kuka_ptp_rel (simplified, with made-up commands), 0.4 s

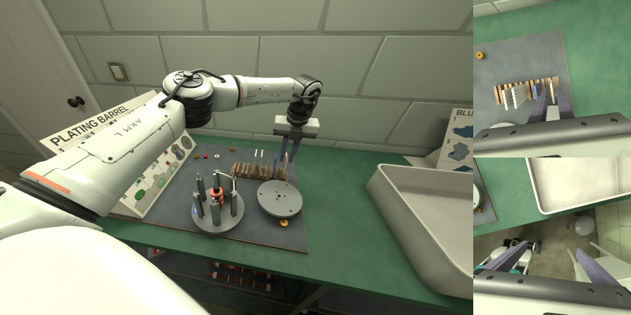R joints -12 130 27 103 -49 91 -153, 383 -348 289, 0 0 -100, 0 -100 0, 128. L joints 102 11 -109 49 -77 81 -123, 641 138 119, 13 5 -99, 35 -94 0, 21. Torso joints 367. Head 32 38. Camera 143 46 488, 67 42 -62, 53 -85 0

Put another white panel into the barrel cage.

L: GRIP(0.3)
